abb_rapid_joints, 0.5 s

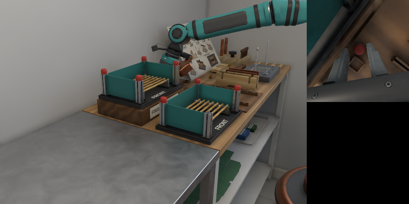R joints -27 13 92 15 58 139, 744 401 54, 18 33 -93, 88 -47 0, 31. Base. Camera -117 1295 439, 67 -65 -36, -70 -71 -1
MoveAbsJ [-27.0,12.8,91.7,14.6,57.6,139.0], vmax, fine, tool0;
g_MoveTo 30.9;
Set_base [0.0,0.0,0.0];

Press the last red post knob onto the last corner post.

MoveAbsJ [-27.0,13.2,93.0,14.8,56.1,138.5], vmax, fine, tool0;
